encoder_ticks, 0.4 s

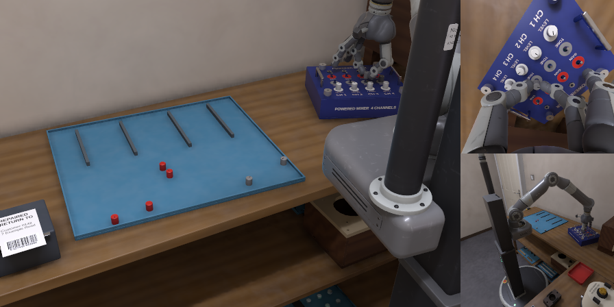R joints 18 47 -8 84 -4 57 -68, 652 -248 908, 4 2 -100, 93 37 5, 10, tips 0 -19 175, 30 94 176, 0 15 177, -30 94 176. Torso joints 788. Base. Camera -567 599 1549, 79 -28 -55, -33 -94 0
2255,2585,1954,2998,2002,2692,1274,10,0,-19,175,30,94,176,0,15,177,-30,94,176,788,0,0,2048

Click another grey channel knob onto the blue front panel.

2256,2593,1957,2999,2007,2680,1277,0,0,-9,172,30,95,176,0,0,171,-30,95,176,788,0,0,2048
